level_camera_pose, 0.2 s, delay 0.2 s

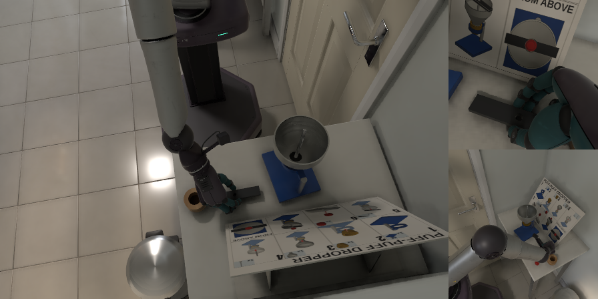R -28 921 264, 46 88 8, 16 0 -99, 24, tips 15 26 125, 24 65 126, 6 65 125, -10 40 66, -21 39 59. Base. Camera 1790, -5 92 40, 100 6 0
R493730316546588508516500401024t500500500i500500500m500500500r500500500l500500500 B500500500

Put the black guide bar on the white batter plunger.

R493730316546588508516500401007t501516495i499494498m500496498r500500497l501501496
